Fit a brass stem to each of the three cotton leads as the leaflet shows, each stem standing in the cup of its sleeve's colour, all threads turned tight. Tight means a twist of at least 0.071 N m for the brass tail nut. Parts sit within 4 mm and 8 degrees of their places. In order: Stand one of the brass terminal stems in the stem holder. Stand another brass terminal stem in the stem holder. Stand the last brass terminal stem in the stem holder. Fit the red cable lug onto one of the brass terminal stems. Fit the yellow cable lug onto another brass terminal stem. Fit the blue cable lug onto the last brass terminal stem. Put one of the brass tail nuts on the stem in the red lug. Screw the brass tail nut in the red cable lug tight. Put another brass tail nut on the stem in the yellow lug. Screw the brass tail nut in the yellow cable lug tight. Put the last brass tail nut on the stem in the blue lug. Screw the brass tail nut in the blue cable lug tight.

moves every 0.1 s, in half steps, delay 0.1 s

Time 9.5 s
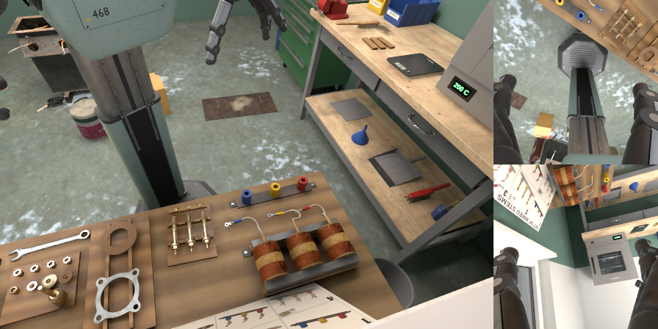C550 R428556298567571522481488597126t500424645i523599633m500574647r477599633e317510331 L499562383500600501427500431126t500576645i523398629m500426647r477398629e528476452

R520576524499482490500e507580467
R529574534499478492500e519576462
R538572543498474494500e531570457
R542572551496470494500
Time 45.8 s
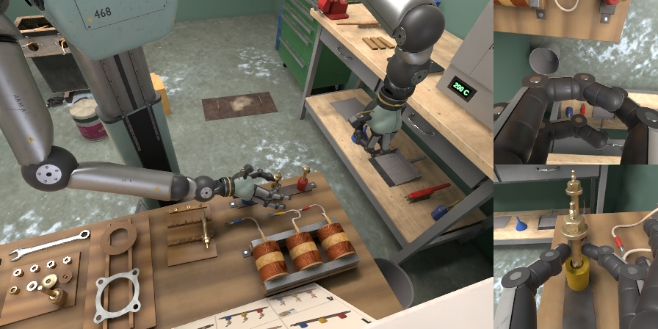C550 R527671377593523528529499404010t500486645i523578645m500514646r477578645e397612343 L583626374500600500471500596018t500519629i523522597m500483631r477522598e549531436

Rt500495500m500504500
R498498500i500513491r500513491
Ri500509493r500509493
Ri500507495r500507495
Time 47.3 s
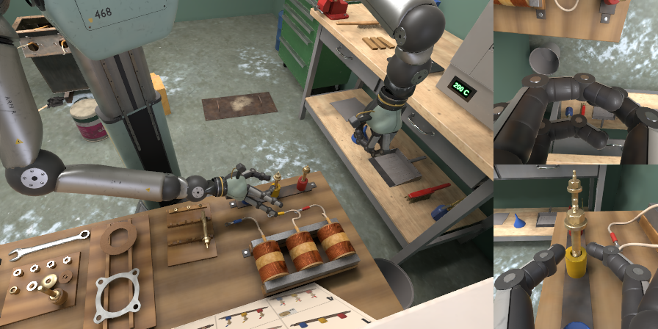C550 R521669375593525526529493405022t500479645i523603629m500519646r477603629e390611338 L583626374500600500471500596018t500519629i523522597m500483631r477522598e549531436

R476470496428492502500e491472459
R480468496420486504500
R480466496418482509500
R480466496421480512500
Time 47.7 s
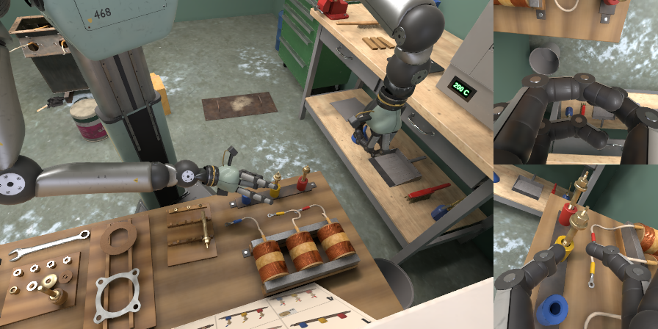C550 R515663374591537517535449422022t500479645i523603629m500519646r477602629e387605329 L582626374500600500471500596018t500519629i523522597m500483631r477522598e549531436

R477468494423476514500e523458460
R479474490425470518500e531452457
R479478486425466520500e535450459
R479482486428462524500e537448461
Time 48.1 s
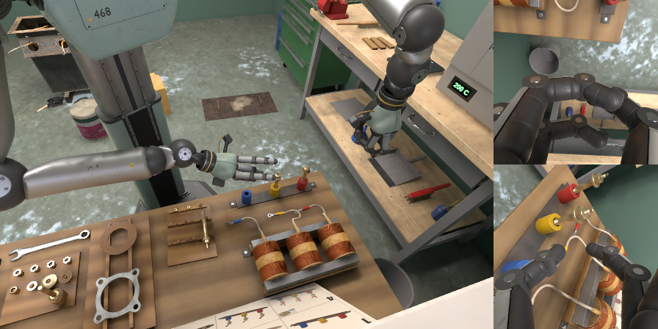C550 R511656372584553506552421469022t500479645i523602629m500519646r477602629e391596321 L582626374500600500471500596018t500519629i523522597m500483631r477522598e549531436

R477486484434460525500e539446465
R476490482436454527500
R476496480440452529500
R476498474442448529500
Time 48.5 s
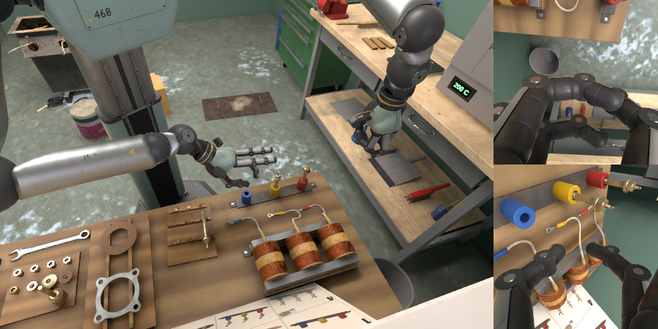C550 R506654368573569499566431529022t500479645i523602629m500519646r477602629e399585313 L583626374500600500471500596018t500519629i523522597m500483631r477522598e549531436

R476500472446444530500e551444484
R476502474453440534500e555442487
R476504474457440534500e556444493
R474504474461436533500
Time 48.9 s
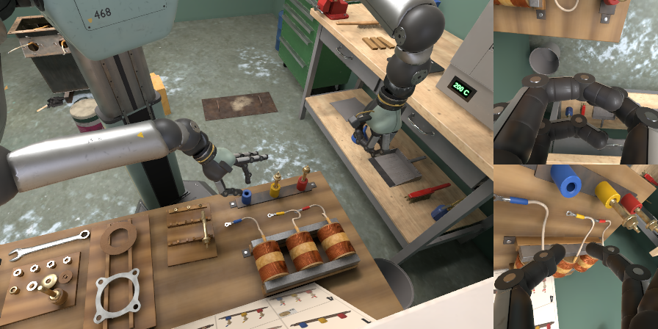C550 R501654362558581495553467578022t500479645i523602629m500519646r477602629e408573309 L582626374500600500471500596018t500519629i523522597m500483631r477522598e549531436

R474504472465434535500
R476502472469432535500
R476504472475428534500
R474504474481428532500e532450501
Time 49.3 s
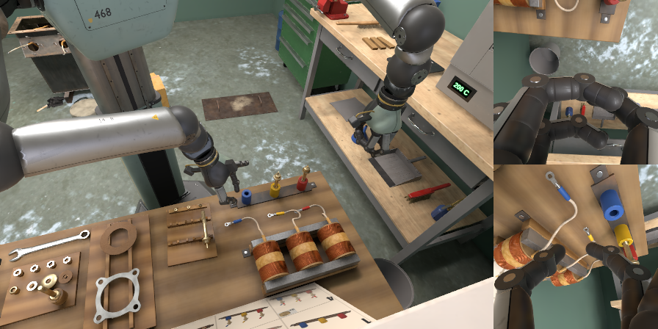C550 R495656356540592495510501599022t500479645i523602629m500519646r477602629e418561308 L583626374500600500471500596018t500519629i523522597m500483631r477522598e549531436

R474504474484426529500
R476504472488424529500
R476502472494420527500
R476502472500422524500
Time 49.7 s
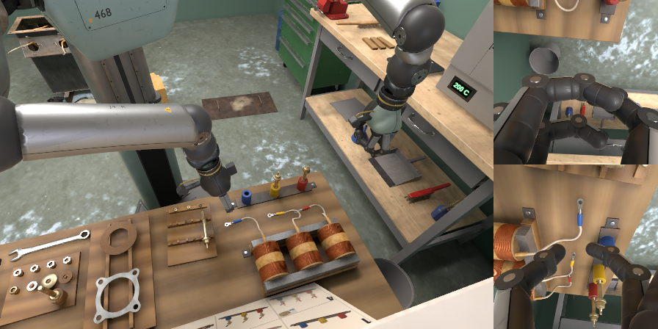C550 R490657350520598500453510588022t500479645i523602629m500519646r477602629e424552309 L583626374500600500471500596018t500519629i523522597m500483631r477522598e549531436

R474504472504420524500
R476504474508420519500e525470512
R476506474513422517500
R478508478517424515500
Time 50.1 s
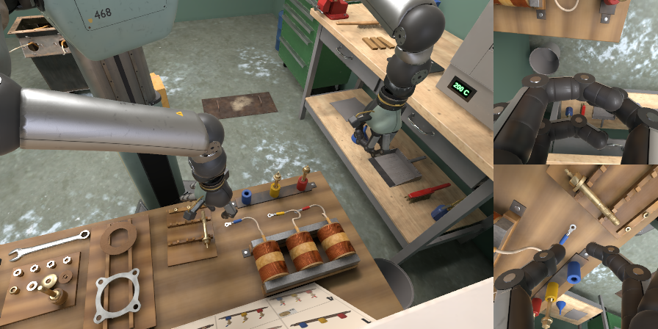C550 R484659344501600508411497545022t500479645i523602629m500519646r477602629e428545310 L583626374500600500471500596018t500519628i523522597m500483631r477522598e549531436

R480510480519426510500
R483514483519436507500
R483520489516452505500
R480534496510474503500e507538509
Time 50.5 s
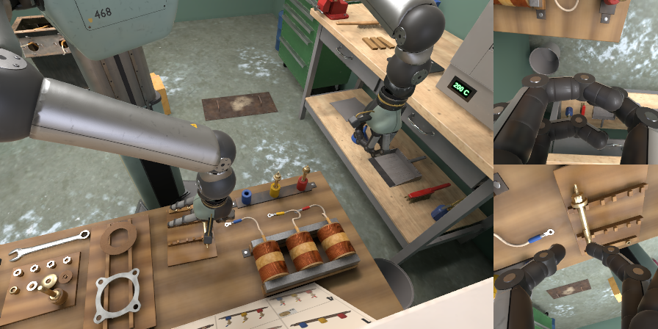C550 R480661340486597518401487492022t500479645i523602629m500519646r477602629e433543314 L583626374500600500471500596018t500519629i523522597m500483631r477522598e549531436

R480544500
R484542503
R490532505500500498500
R492516505
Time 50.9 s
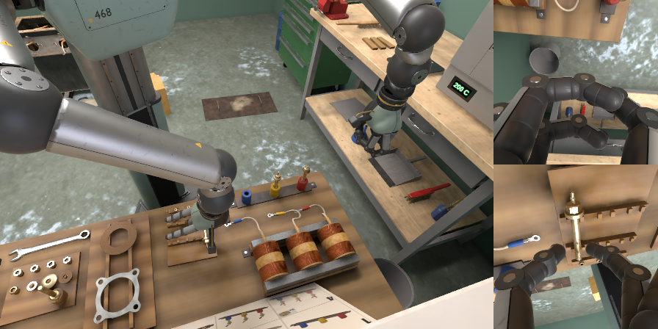C550 R477670339482596521403486480022t500479645i523602629m500519646r477602629e433550315 L583626374500600500471500596018t500519629i523522597m500483631r477522598e549531436

R496504502
hold
hold
R494514504
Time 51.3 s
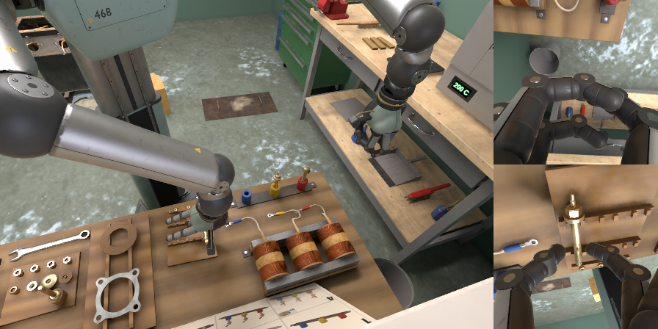C550 R476672340483596521403487480022t500479645i523602629m500519646r477602629e433552315 L583626374500600500471500596018t500519629i523522597m500483631r477522598e549531436

R491530509498498502500
R491534509
R495528506e503530512
R493524507e499532508
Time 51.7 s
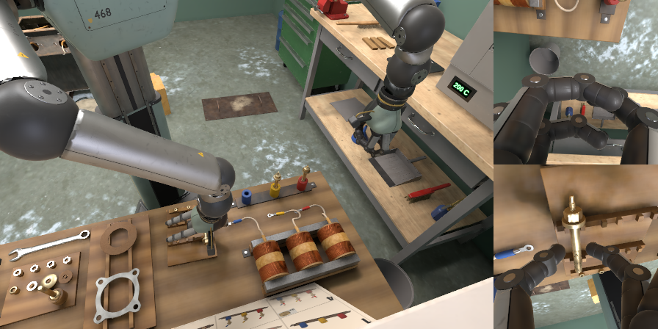C550 R475677341481596520403486479022t500479645i523602629m500519646r477602629e435555317 L583626374500600500471500596018t500519629i523522597m500483631r477522598e549531436

R492516505e498526506
R494508502
hold
hold
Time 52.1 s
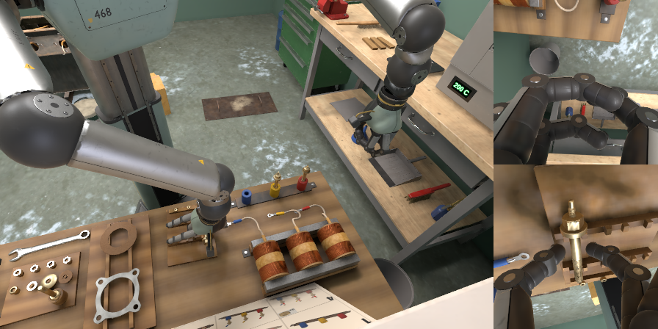C550 R474681342481596520403485479022t500479645i523602629m500519646r477602629e434560318 L583626374500600500471500596018t500519629i523522597m500483631r477522598e549531436

R498498500
Rt500501500m500499500
Rt500505500m500496500
hold
Rm500495500
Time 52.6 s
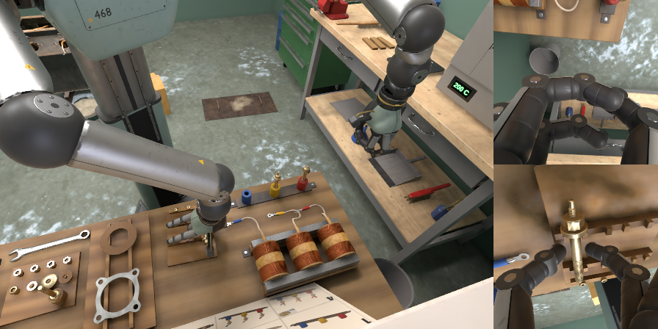C550 R475682342481596520403486479018t500481645i523602629m500517646r477602629e434560318 L583626374500600500471500596018t500519629i523522597m500483631r477522598e549531436

Rt500505500m500495500
Rt500504500m500495500
Rt500504500m500495500
Rt500505500m500501500
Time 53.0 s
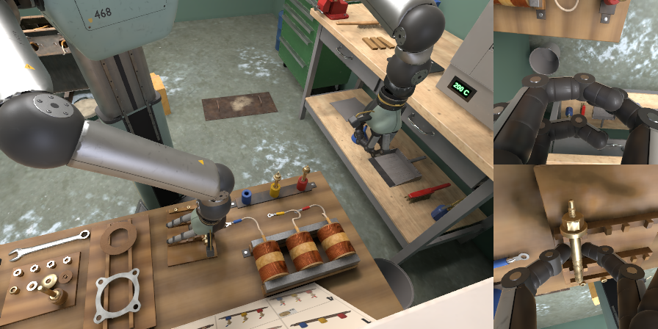C550 R474682342481596520403486479010t500486645i523602629m500513647r477602629e434560318 L583626374500600500471500596018t500519628i523522597m500483631r477522598e549531436

Rt500504498m500492497
Rt500512494i500497502m500480490r500497502
Rt500518490i500494505m500468482r500494505
Rt500520489i500493505m500468481r500493505
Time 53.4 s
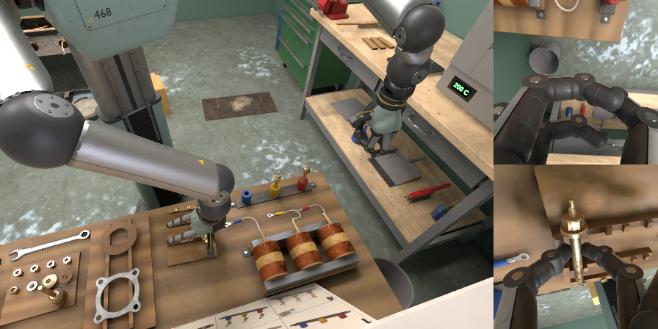C550 R475682342481596520403486479007t500488644i523601631m500512646r477601631e434560318 L583626374500600500471500596018t500519629i523522597m500483631r477522598e549531436

Ri500494505r500494505
Rt500519490i500494505r500494505
Ri500493504r500493504
Ri500493505r500493505
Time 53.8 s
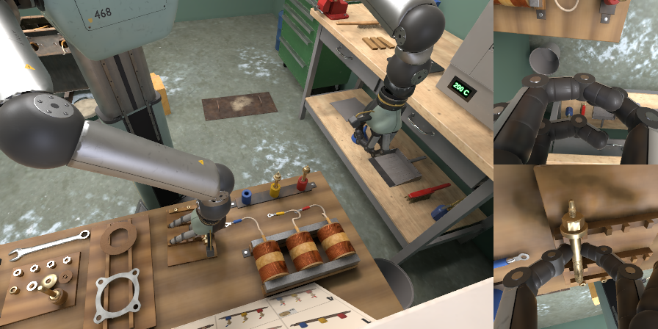C550 R474682342481596520403486479005t500488644i523594636m500511646r477594636e434560318 L583626374500600500471500596018t500519629i523522597m500483631r477522598e549531436

hold
R498494500i500493504r500493504
R498476500i500495503r500495503
R498458502500504500500
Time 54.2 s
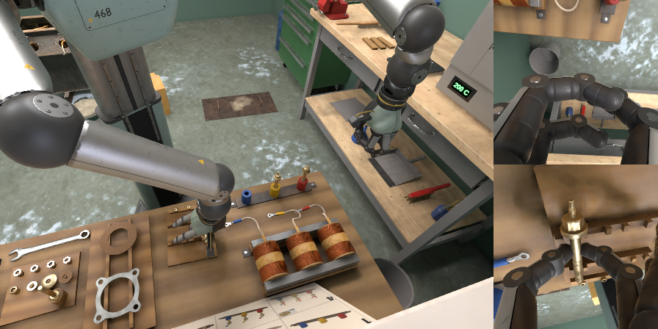C550 R475681342481596520403486479005t500488644i523586642m500511646r477586642e434560318 L583626374500600500471500596018t500519629i523522597m500483631r477522598e549531436

R498452504494516498500i500497502r500497502
R498456504488532497500
R498464506483554493500
R501472508479570490500i500500499r500500499
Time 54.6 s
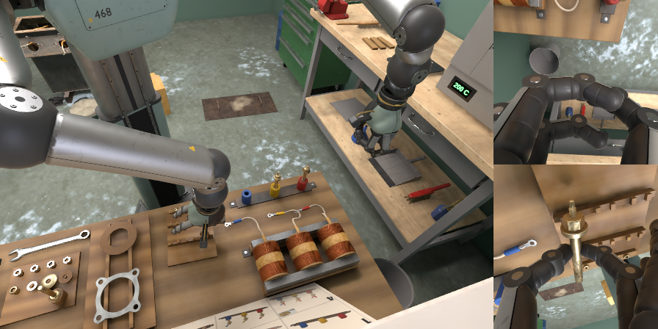C550 R475671343486598517401487497005t500488644i523583644m500511646r477583644e430555313 L583626374500600500471500596018t500519628i523522597m500483631r477522598e549531436

R499476508481578486500
R501476508485580483500
R501476508488582481500i500497501r500497501
R501476510494582478500i500495502r500495502
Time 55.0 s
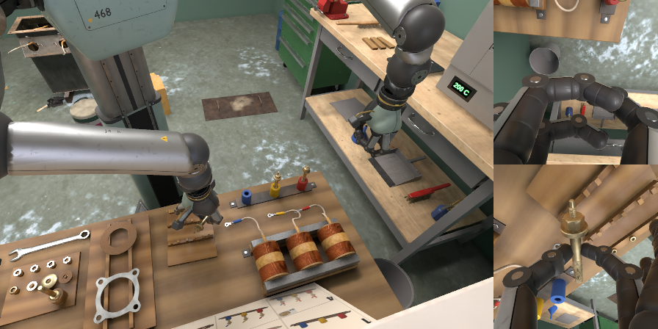C550 R476666344504600507416500554005t500488644i523582643m500511646r477582643e419556307 L582626374500600500471500596018t500519629i523522597m500483631r477522598e549531436

R503476510500582476500e455514486
R503478510504580476500e457514487
R503478512510580473500
R501480512516578471500
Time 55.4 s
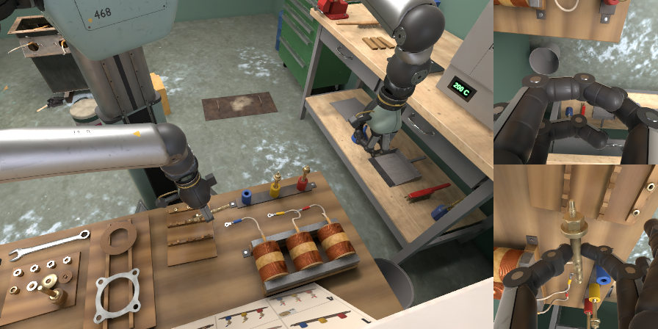C550 R478661345523597499464510593005t500488644i523578645m500511646r477578645e409559304 L582626374500600500471500596018t500519629i523522597m500483631r477522598e549531436

R501480512520576470500
R503482514523574468500
R505484514529572468500e434532501
R505484514535570467500e430530504
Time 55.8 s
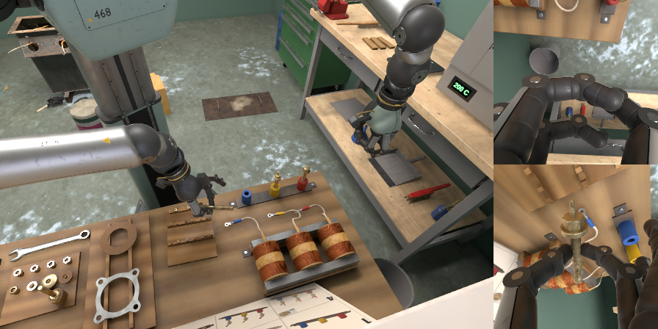C550 R479657348543590495521495598005t500488644i523578645m500511646r477578645e396566303 L582626374500600500471500596018t500519629i523522597m500483631r477522598e549531436

R505486516539566467500e429532510
R505488518544564468500
R505488518548562468500
R506488520552556468500
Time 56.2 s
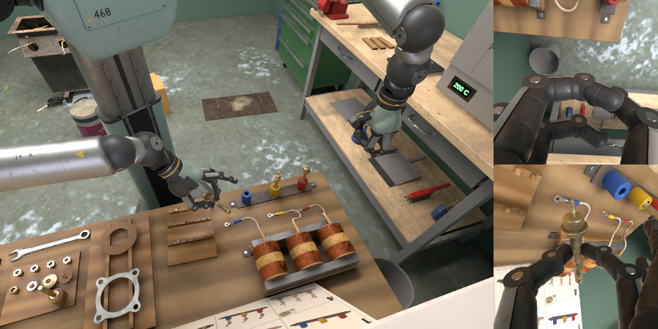C550 R481654351560580495560459568005t500488644i523578645m500511646r477578645e381574305 L582626374500600500471500596018t500519629i523522597m500483631r477522598e549531436

R508490519556552467500
R510492519560550469500
R510494521564548471500e466530525
R510494521566542473500e474528524
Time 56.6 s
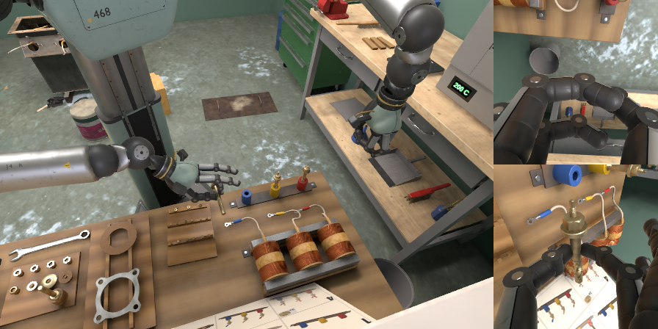C550 R483652354575567500566426516005t500488644i523578645m500511646r477578645e368582310 L582626374500600500471500596018t500519629i523522597m500483631r477522598e549531436

R510494521570538474500e476528524
R510494523572534476500e480526524
R510496523575530480500e486524523
R512496521577526482500e492522521
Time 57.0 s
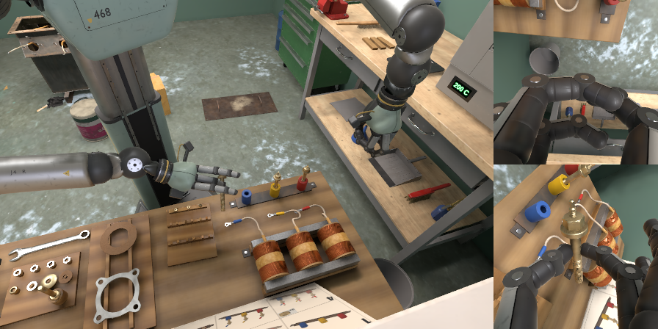C550 R486651359586550508548424456005t500488644i523578645m500511646r477578645e362587315 L582626374500600500471500596018t500519629i523522597m500483631r477522598e549531436

R511498517579522486500
R511498517581518489500
R511500517580512494500
R513500517574508496500
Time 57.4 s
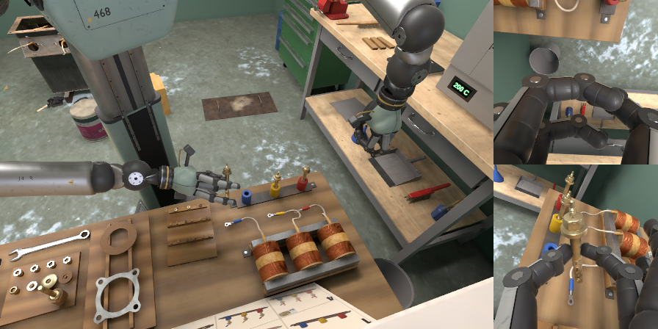C550 R489650363592533520532461414005t500488644i523578645m500511646r477578645e360592320 L582626374500600500471500596018t500519629i523522597m500483631r477522598e549531436

R519502516560506499500
R530506522544502498500
R540512523524500500500e543526515
R544516521e549524512
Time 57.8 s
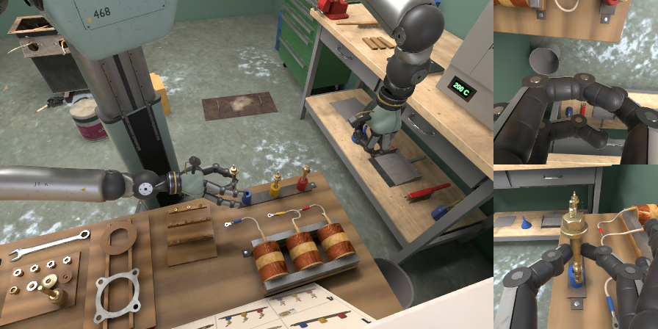C550 R495652367593522528529499404005t500488644i523578645m500511646r477578645e363597324 L582626374500600500471500596018t500519629i523522597m500483631r477522598e549531436

R539516517e543522513
R527512512e531516512
R512504505e518508505
R502500502e508504501
